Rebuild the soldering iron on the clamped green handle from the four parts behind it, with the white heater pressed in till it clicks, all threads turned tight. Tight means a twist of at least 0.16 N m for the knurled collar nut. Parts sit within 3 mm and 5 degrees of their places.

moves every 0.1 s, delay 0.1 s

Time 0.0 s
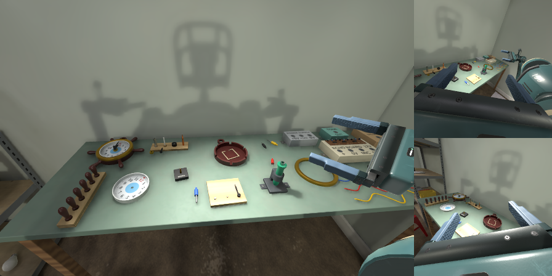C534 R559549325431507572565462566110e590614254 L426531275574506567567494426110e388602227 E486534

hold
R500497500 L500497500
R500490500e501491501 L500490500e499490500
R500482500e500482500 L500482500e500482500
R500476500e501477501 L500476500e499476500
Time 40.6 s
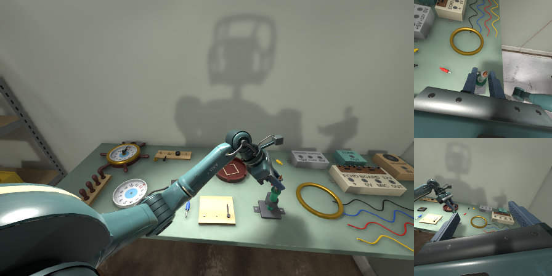C534 R608550259498507600592462505110e582614186 L558607342570570488482500402030e464603312 E528534

hold
hold
hold
L496499501
L489497502
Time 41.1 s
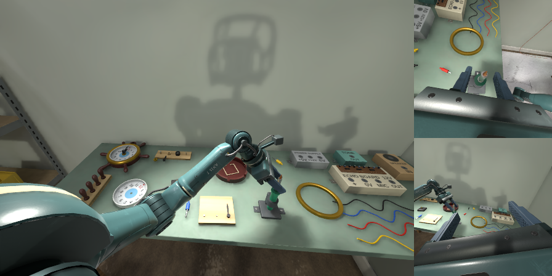C534 R608550259498507600592462505110e582614186 L558607342570570488482500402050e463603312 E528534

L483495504
L482496505500499501500
L481498508500497501500
L479500511500495500500e487504498
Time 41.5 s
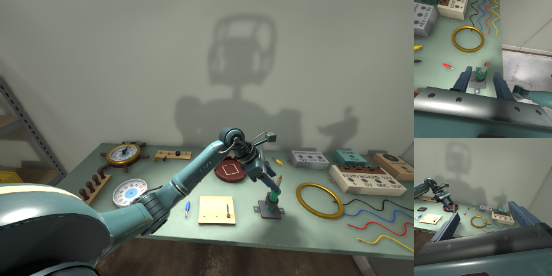C534 R608550259498507600592462505110e582614186 L552606344570570488483500401050e459603313 E528534

L473502518499493500500e482505497
L465504525499490501500e476503498
L458506531500487502500e471502498
L455507533500486502500e470502497
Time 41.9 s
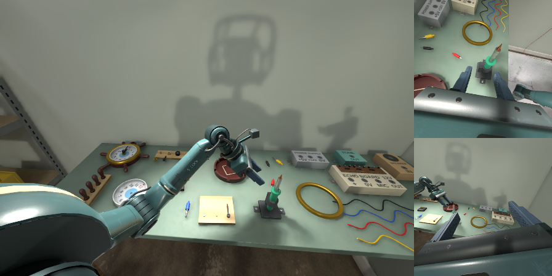C534 R608550259498507600592462505110e582614186 L541606351570571495493500400050e451604312 E528534

L455508535500486501500e471500497
L455508535499487501500e473499497
L454508535499487502500e476498497
L454509535500486502500
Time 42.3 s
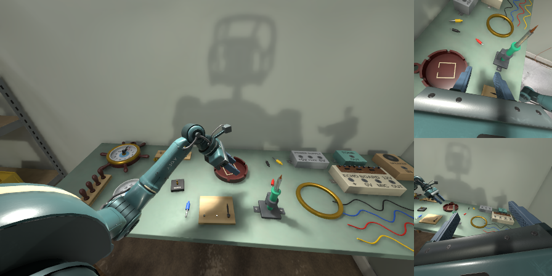C534 R608550259498507600592462505110e582614186 L522609365569572509513499401050e439605311 E528534

L455509535500486502500
L454510535500486502500
L455510535500486501500e484497498
L455510535500486501500e487497498
